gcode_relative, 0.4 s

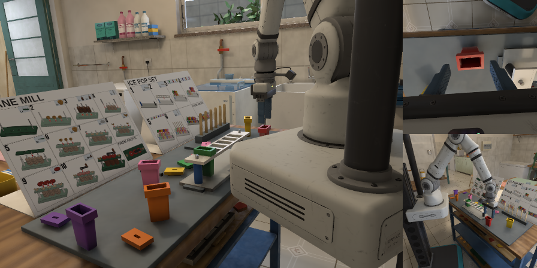R 479 -185 940, 0 0 -100, -51 86 0, 66. Base. Camera -287 516 1171, 83 -49 -26, -52 -86 -5

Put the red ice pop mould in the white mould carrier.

G91 G1 X0.4 Y2.0 Z-15.2 A0.0 B0.0 C-0.6 S66.0
